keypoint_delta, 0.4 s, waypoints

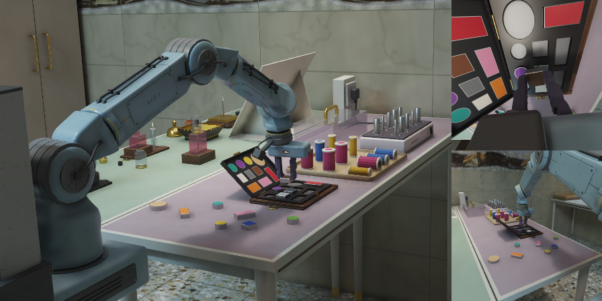R 122 513 1888, 5 99 10, 90 0 -44, 26. Camera 1375, -1 23 97, 100 5 0

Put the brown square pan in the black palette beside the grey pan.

R527515522511500501497500499
